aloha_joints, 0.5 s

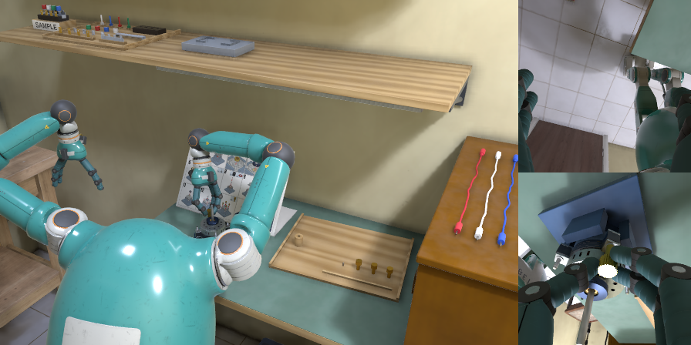R joints 138 44 -91 90 -54 98 -73, 431 -40 980, -26 -16 -95, 82 -56 -13, 9, tips 0 -12 145, 12 13 146, -12 13 146. L joints 127 109 -57 122 -51 115 -37, 320 341 1095, 0 0 -100, 0 -100 0, 126, tips 0 75 145, 12 -74 147, -12 -74 147. Torso joints 379. Camera -834 -500 1815, 86 20 -46, 22 -98 0
[2.214, 1.903, -0.990, 2.126, -0.899, 2.005, -0.654, 1.00, 0.000, 0.075, 0.145, 0.012, -0.074, 0.147, -0.012, -0.074, 0.147, 2.411, 0.766, -1.581, 1.579, -0.936, 1.703, -1.277, 0.07, 0.000, -0.012, 0.145, 0.012, 0.013, 0.146, -0.012, 0.013, 0.146, 0.379]

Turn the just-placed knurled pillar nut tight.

[2.216, 1.903, -0.989, 2.125, -0.898, 2.006, -0.653, 1.00, 0.000, 0.075, 0.145, 0.012, -0.074, 0.147, -0.012, -0.074, 0.147, 2.557, 0.745, -1.795, 1.568, -0.816, 1.593, -0.225, 0.00, 0.000, -0.005, 0.142, 0.012, 0.008, 0.144, -0.012, 0.005, 0.143, 0.378]
